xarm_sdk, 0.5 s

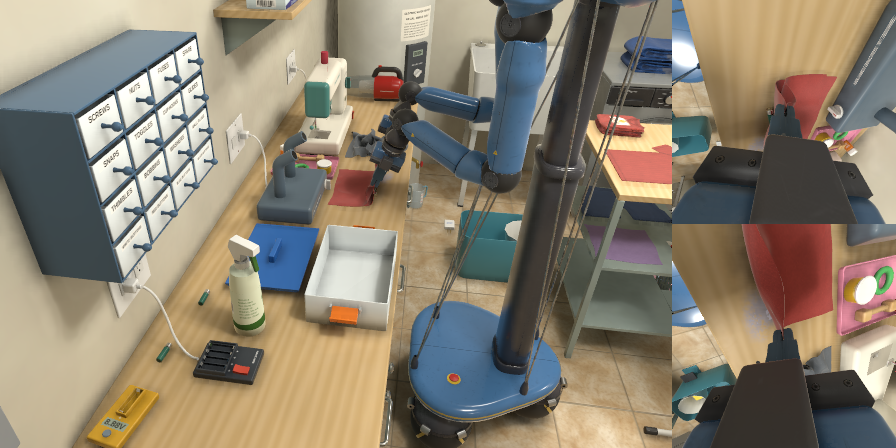R 400 -188 80, 36 9 -93, 93 0 36, 3. L 400 12 82, 35 -9 -93, 94 0 35, 2. Base. Camera 271 1453 884, 14 -82 -55, -99 -17 0
right.set_servo_cartesian([400.3, -188.5, 80.3, 158.9, -4.8, 91.6])
right.set_gripper_position(25)
left.set_servo_cartesian([399.8, 11.9, 82.3, 159.2, 4.9, 87.9])
left.set_gripper_position(21)
base.move(0.0, 0.0, 0.0)

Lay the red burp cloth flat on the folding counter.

right.set_servo_cartesian([341.1, -187.7, 29.4, 159.7, -4.6, 91.5])
right.set_gripper_position(49)
left.set_servo_cartesian([340.9, 12.1, 31.8, 160.3, 5.1, 88.0])
left.set_gripper_position(5)
base.move(-0.1, -0.1, 0.0)
